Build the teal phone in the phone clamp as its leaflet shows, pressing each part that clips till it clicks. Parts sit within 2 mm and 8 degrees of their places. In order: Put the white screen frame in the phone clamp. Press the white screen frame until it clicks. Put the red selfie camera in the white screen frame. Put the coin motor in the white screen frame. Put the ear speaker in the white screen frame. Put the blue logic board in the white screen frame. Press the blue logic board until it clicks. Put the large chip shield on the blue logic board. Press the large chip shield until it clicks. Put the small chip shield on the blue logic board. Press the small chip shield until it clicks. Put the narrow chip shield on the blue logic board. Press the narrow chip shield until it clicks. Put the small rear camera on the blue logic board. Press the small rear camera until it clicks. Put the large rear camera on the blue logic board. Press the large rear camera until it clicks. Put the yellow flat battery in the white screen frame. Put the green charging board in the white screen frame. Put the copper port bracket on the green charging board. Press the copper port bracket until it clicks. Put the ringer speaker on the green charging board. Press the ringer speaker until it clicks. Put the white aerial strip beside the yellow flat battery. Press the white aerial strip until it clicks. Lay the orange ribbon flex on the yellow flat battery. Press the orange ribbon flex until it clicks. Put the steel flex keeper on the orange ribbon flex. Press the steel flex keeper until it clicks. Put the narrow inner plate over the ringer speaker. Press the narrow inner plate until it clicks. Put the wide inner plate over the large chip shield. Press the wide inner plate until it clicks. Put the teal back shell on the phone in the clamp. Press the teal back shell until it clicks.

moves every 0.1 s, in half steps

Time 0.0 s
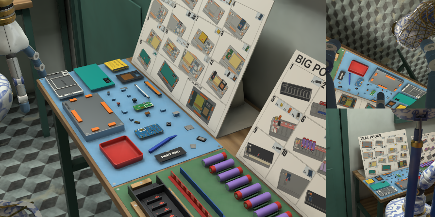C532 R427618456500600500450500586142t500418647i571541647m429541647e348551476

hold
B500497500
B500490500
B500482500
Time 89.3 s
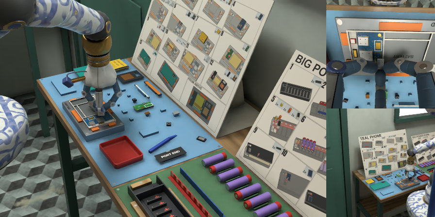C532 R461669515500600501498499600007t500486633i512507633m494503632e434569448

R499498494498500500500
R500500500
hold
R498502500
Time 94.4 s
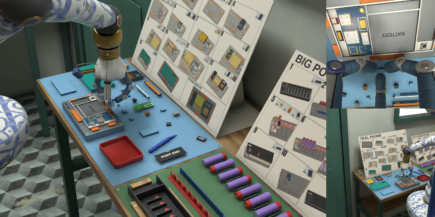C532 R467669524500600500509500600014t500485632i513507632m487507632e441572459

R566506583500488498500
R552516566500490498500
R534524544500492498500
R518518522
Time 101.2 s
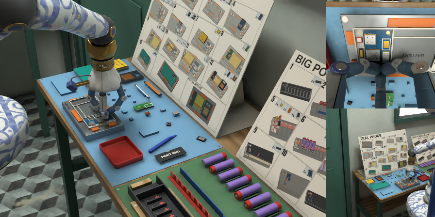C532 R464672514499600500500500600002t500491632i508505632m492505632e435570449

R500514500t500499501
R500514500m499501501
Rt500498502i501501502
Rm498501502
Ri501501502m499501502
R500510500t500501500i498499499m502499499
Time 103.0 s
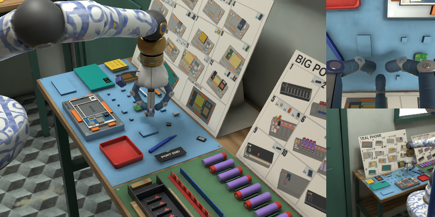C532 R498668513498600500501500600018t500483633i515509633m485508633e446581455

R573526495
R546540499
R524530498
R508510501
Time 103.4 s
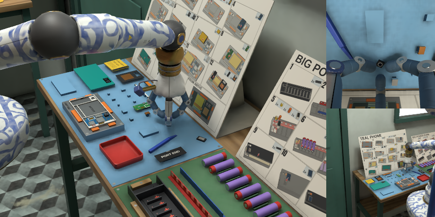C532 R507674512499600500501500600018t500483633i515509633m485508633e451589459

hold
hold
R500510500500502498500
R502518502
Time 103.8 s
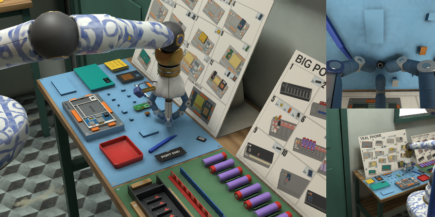C532 R507676512500600500501500600018t500483633i515509633m485508633e451589459

R502516502
R500512500
R500510500
R500506500
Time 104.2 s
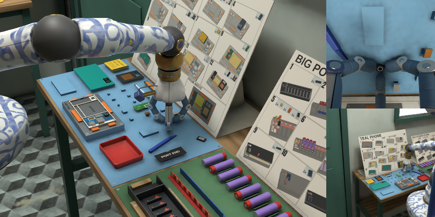C532 R508678513500600500501500600018t500483633i515509633m485508633e452591459

R500502500
hold
Rt500504500i497498500m503499500
Rt500506500i496497500m505497500
Ri496497500
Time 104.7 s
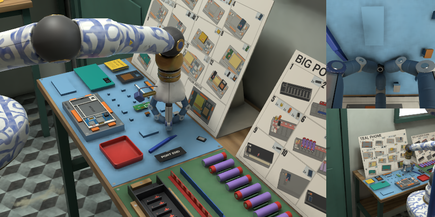C532 R508679513500600500501500600015t500485633i514508633m486508633e452591459

Rt500505500i495497500m505497500
Rt500501498i498499498m502499498
Rt500503497i495497496m505497496
Ri495497495m505497495
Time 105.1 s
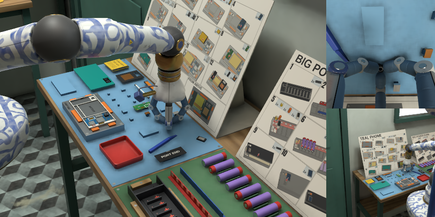C532 R508678513500600500501500600010t500488633i512506633m488507633e452591459

Ri495498496
hold
hold
R500492500
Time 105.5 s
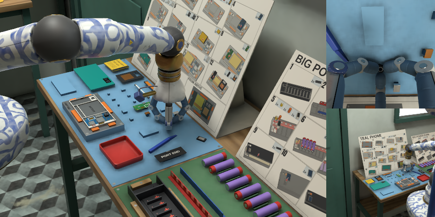C532 R508678513500600500501500600010t500488632i512507633m488507633e452591459

R496482502500498500500
R480460500500490500500
R460446498500482500500
R434458497500474500500
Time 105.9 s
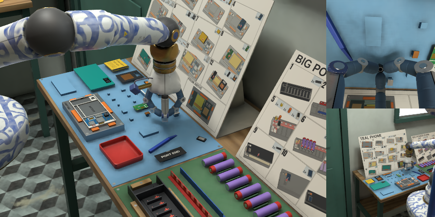C532 R503671512500600500494500600010t500488632i512507633m488507633e449586456

R412482495500468500500
R402494494500468500500
R402498496500468502500
R404504496500468502500
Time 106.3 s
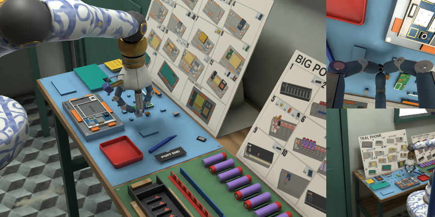C532 R483668511502600500470501596010t500488632i512507633m488507633e440577448

R408506497500468502500
R428502497500472502500
R452498499500478504500
R478498500500488504500
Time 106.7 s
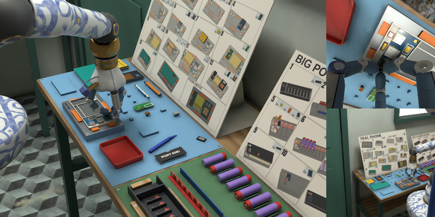C532 R467669510501600500451501587010t500488632i512507633m488507633e434573444

hold
hold
hold
R498508500
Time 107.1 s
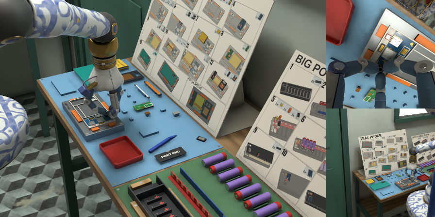C532 R466669510500600500450501587010t500488632i512507633m488507633e434573443

R498516498502500502500
R498514498
R500506500500500500500
R500504500
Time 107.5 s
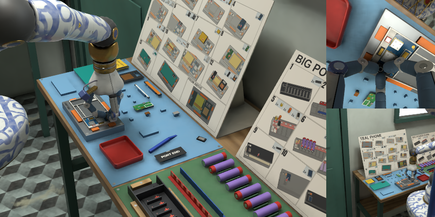C532 R466671510499600500450499587010t500488633i512507633m488507633e435575443

Rt500502499i496499498m504498498
Rt500501499i498500499m501499499
R500500500t500499500i501500500m499500500
Rt500498500i501501500m499501500
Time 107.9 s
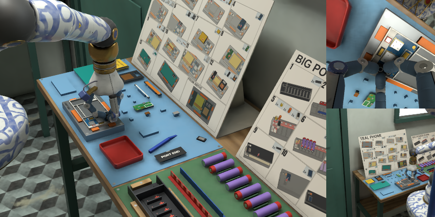C532 R466672510500600500450500587011t500488632i512507633m488507633e435575443

Rt500497500i502501500m498501500
Rt500497500i503502500m497502500
Ri502501500m497502500
Rt500498500
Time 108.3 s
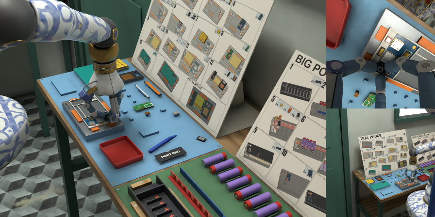C532 R466672510500600500450500587017t500484633i515508633m486508633e435575443

hold
R500496500
R500492500
R500486500
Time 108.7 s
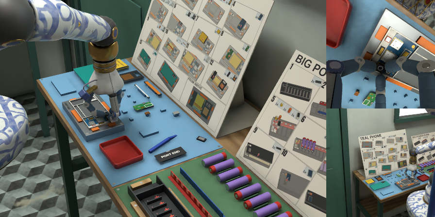C532 R466671510500600500450500587018t500483633i515508633m485509633e435575443

R500482500m501500500
R500488500
R500496500
hold
hold
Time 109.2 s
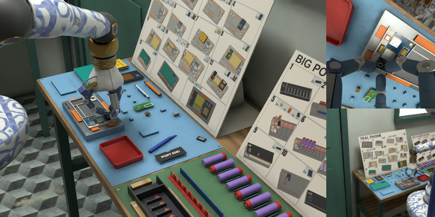C532 R466669510500600500450500587018t500483632i515508633m485509633e434574443

R500504500t500505500i495498500m504497500
R500508500
R500508500t500505500i495498500m504497500
R500506500500500498500t500501499i497498498m502499498
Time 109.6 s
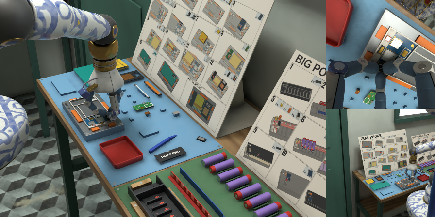C532 R466670510500600500450500587008t500488632i510506633m489506633e434574443

R500504500t500507496i490494493m510494493
R500504500t500501500i498498499m502499499
R500508500t500505497i493496495m507496495
R500510500t500499502i502502503m498501503
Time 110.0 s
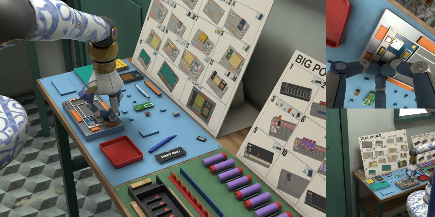C532 R466672510500600500450500587000t500491631i506503630m493503630e435574443

R500512500e508512499
R500512500
R500514500i503502502
Rt500498503i503502503
Ri504502503
Ri504503504m498501503
R500508500t500497504
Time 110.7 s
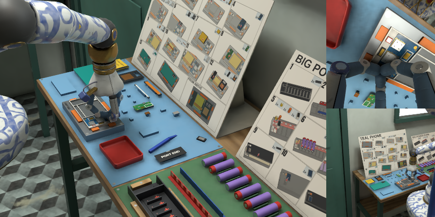C532 R466672510501600500450500587000t500491631i507504630m493504630e436576443

R500500500i505503505
R498488500t500493504i509505505m495503502
R498480500t500492504i509505504
R500478504t500497500i503502500m498501500
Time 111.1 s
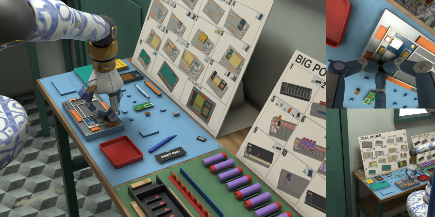C532 R466670510501600500450500587012t500485635i514508635m489506632e434574443

R500486522t500496498i503502498m495503500
R499496548t500492498i506504498m491506500
R498498582500498500500t500486499i511506499m487508501
R497498608t500485502i514508503m485509504
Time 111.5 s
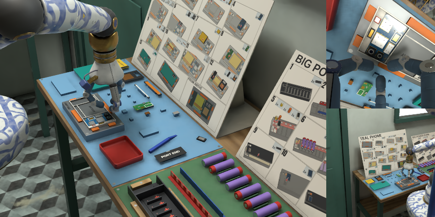C532 R466668521500600500449500586030t500476633i520512633m481511633e439574451

R496496618500498500500t500486507i515509510m484509510
R494494620t500483513i516509513m484509513
R494496618502498500500t500486510i512507509m488507509
R494498620m493504504
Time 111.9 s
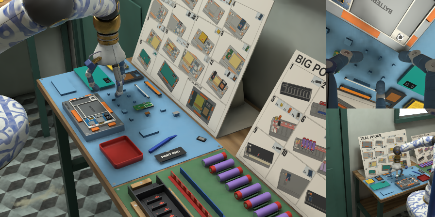C532 R465667547500600500448500586073t500456645i539523646m461522645e449577473

R496500620500498498500
R496500618500498498500t500499500
R496504620t500499500
R497504612502498498500
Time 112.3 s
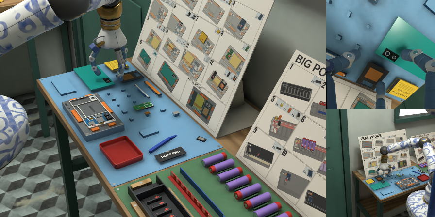C532 R463667574500600499447501585079t500453646i541524646m459524646e452583497

R497504584
R498504558
R500502542
R498502542502498498500e507542529
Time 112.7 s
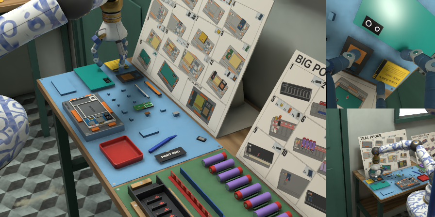C532 R463668588500600499447501585079t500452647i541524646m459524646e451588511

R494504544500496500500e528616523
R499506528500500500500e529636511
Re514582503
hold
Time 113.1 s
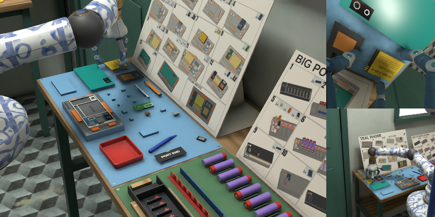C532 R462669595500600500446500584079t500452647i541524646m459524646e455610514

hold
hold
R502500498
R504500496 B500500502
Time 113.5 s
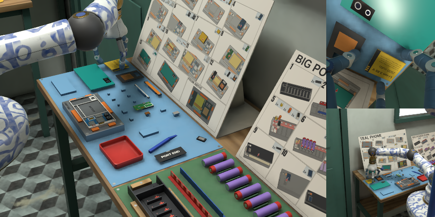C532 R463669595500600500446500584079t500452647i541524646m459524646e455610514

R509500493500502500500 B500500505
R513500487500504500500 B500500509
R520500482500506500500 B500500512
R523498478500506500500 B500500514
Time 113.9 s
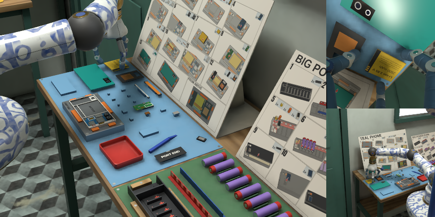C532 R463669595500600500446500584079t500452647i541524646m459524646e455610514

R527498477500506500500 B500500516
R530500474500506500500 B500500519
R533500471500508500500e510508473 B500500520
R534500469500508500500 B500500521
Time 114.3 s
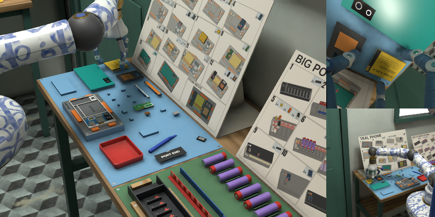C532 R463669594500600500446500584079t500452647i541524646m459524646e455610514

R534500470500510500500 B500500522
R535500468500510500500 B500500522
R535498469500508500500 B500500522
R534498469500508500500 B500500522
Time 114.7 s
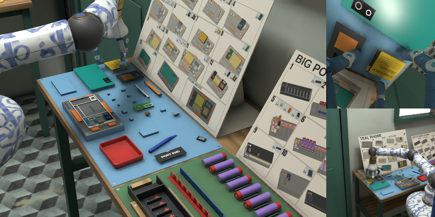C532 R463669595500600500446500584079t500452647i541524646m459524646e455610514

R530500472500508500500 B500500520
R528500474500508500500 B500500518
R525500478498506499500 B500500516
R522500482498504499500 B500500514
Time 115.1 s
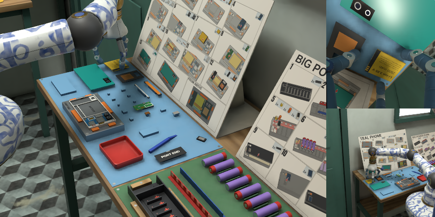C532 R463669595500600500446500584079t500452647i541524646m459524646e455610514

R517500485500504500500 B500500511
R512498489 B500500508
R506498494501502498500 B500500505
hold
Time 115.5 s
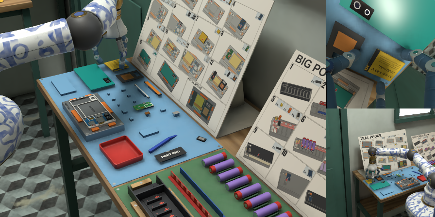C532 R462669595501600500446500584079t500452647i541524646m459524646e454610514

hold
R501500503
R502506520e492494523
R503512533e486488535
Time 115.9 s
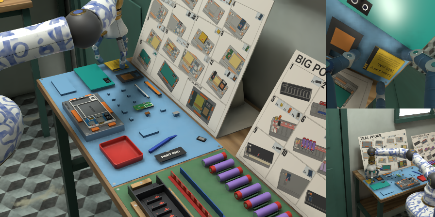C532 R463670598500600500446500584079t500452647i541524646m459524646e454609516

R502508524e490490524
hold
R500498500
hold
hold
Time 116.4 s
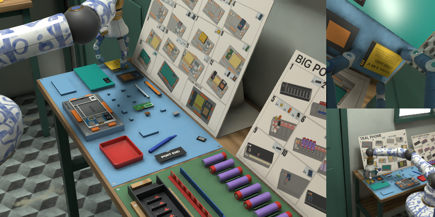C532 R463670600501600500446500584079t500452647i541524646m459524646e452608519

R500500500
R499500502
hold
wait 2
R500510500500498500500
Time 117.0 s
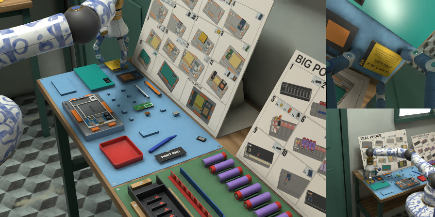C532 R463670600501600500446500584079t500452647i541524646m459524646e452608519

R500520500e499500502
R500518500e498492499
R500512500e498492499
R500508500e498492499
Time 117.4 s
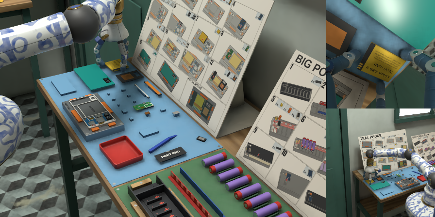C532 R463674600501600500445500584079t500452647i541524646m459524646e452607520

R500506500e498490499
hold
hold
hold
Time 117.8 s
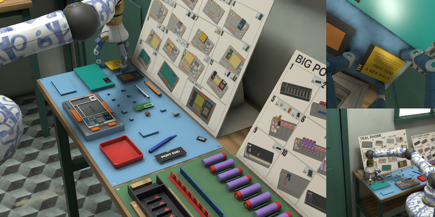C532 R463675600501600500445500584079t500452647i541524646m459524646e452606520

Rt500501500i498499500m502499500
Rt500505500i494496500m506496500
Rt500501500i499499500m501499500
Rt500505499i494497499m506497499
Rt500509498i490494498m510494498
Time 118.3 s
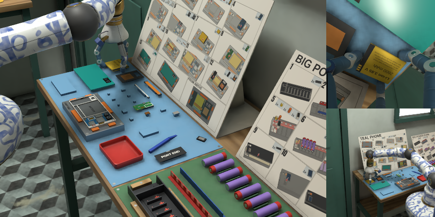C532 R463675600501600500445500584070t500457646i537521646m463521646e452606520

Rt500510499i488493498m511494498
Rm511494498
hold
Ri489495498m511495498
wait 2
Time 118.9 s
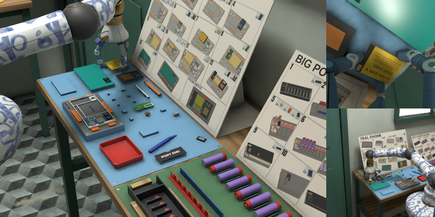C532 R463675600501600500445500584067t500459646i536520646m464520646e452606520

R500492500
R499480497e495474496
R497464478e495446477
R495452452e500434451
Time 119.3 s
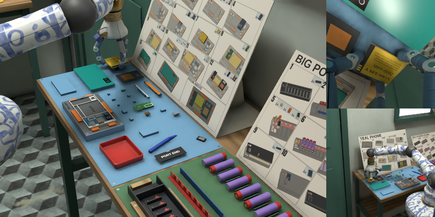C532 R462670597501600500445500584067t500459646i536520646m464520646e451600518

R491462416500502500500e507438418
R487482392
R485490378499502502500
R484494376
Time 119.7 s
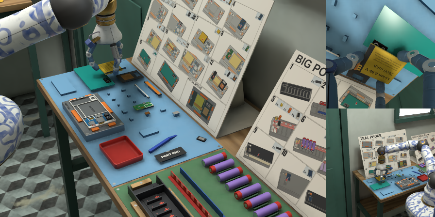C532 R459666573502600501447500585067t500459646i536520646m464520646e453589497

R484496376499502504500
R485498378497502503500
R485502378497502501500i489496498m511496498
R485504378497502501500e469488388
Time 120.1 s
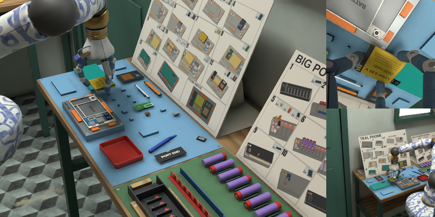C532 R456666546501600500448500585067t500459646i536520646m464521646e449582471

R483506378e462494390
R485506389499502502500e454494400
R489502414e458496424
R492498442497502501500e469496454
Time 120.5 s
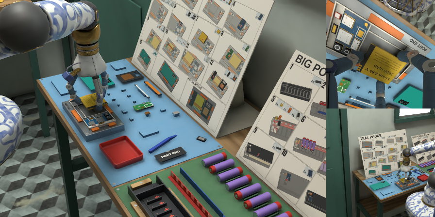C532 R453667525501600500449500586067t500459646i536521646m464521646e439581450

R496498473e486498480
R499498491
hold
hold
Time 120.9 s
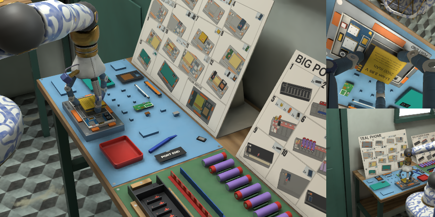C532 R453667523501600499450501586067t500459646i536521646m464521646e437581447

R498504499497500501500
R499506497496500501500i488497497m512497498
R501506498
R500506500
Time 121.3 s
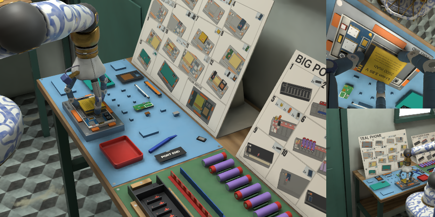C532 R453668522500600497449502586067t500460646i536521646m464521646e438581448

R500504500
R500502500
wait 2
Rt500504499i491497499m509497499
Rt500501500i497499500m503499500
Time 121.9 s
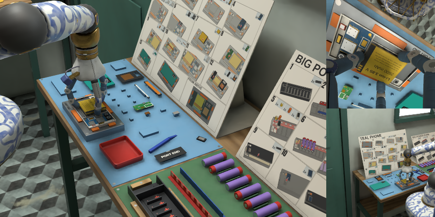C532 R453668523500600497449502586067t500460646i536522646m464522646e438581448

Rt500499500i500500501m500500501
Rt500499500i501500500m499500500
Rt500498500i501501500m499501500
Rt500497500i502501500m498501500
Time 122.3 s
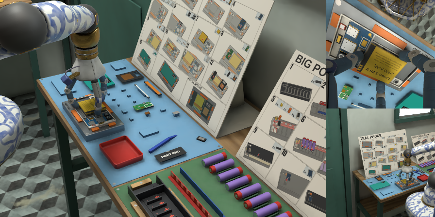C532 R453668523500600497450502586071t500458647i538522647m462522647e438581448

Rt500495500i504503500m496503500
Rt500495500i505502500m496502500
Rt500495500i505503500
Ri506503500m498501500
